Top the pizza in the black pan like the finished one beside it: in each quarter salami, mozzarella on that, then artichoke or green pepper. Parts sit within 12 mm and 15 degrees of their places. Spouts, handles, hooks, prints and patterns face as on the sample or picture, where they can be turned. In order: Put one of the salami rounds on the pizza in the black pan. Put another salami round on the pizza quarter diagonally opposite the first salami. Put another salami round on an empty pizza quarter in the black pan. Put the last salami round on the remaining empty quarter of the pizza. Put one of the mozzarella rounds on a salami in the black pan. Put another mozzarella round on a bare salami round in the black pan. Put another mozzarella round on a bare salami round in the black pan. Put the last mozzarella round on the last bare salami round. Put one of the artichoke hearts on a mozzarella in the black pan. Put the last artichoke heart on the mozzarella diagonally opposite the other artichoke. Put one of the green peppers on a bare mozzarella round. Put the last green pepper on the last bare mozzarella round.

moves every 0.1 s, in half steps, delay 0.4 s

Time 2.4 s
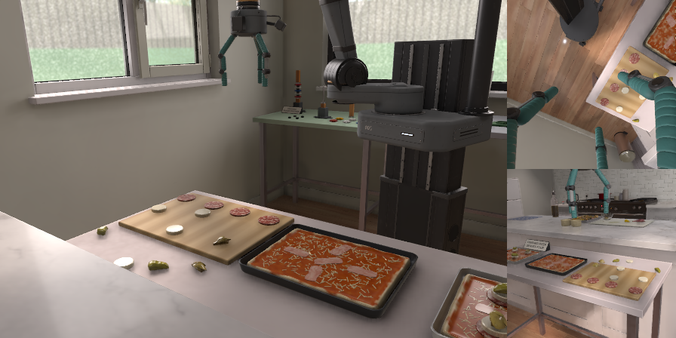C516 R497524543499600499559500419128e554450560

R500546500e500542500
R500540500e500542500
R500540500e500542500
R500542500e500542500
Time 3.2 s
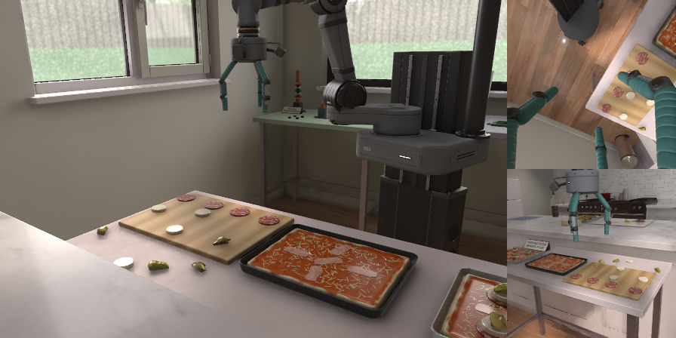C516 R497543543499600499559500419128e554467560

hold
hold
hold
R492510491500500500460
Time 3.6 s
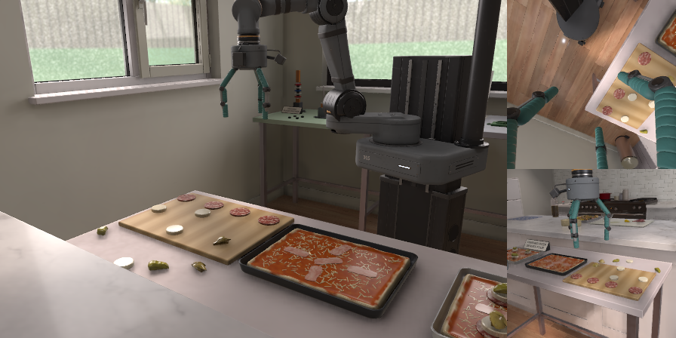C516 R497546543499600499559500419128e554472560

R484524479500500500460
R468542459500500500460
R457558443500500500460
R452568438500500500460
R449570436500500500460
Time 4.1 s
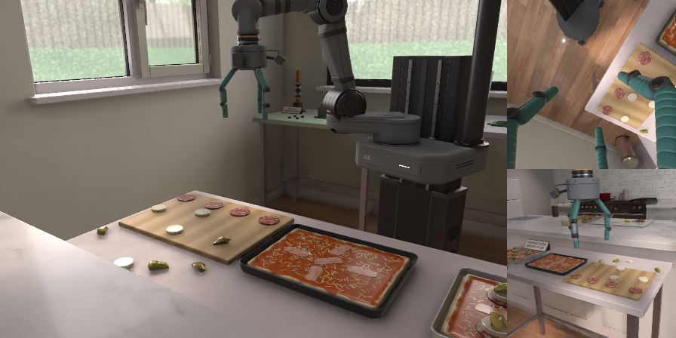C516 R496547542499600499559500419126e552472559

R450572438
R452576440
R452578442
R455574443
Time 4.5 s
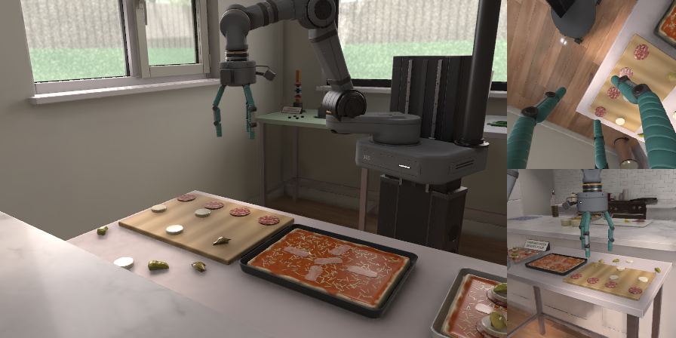C516 R487560530501600500559499419093e539477549

R463562454
R475548466
R487532484
R493520495500500502500
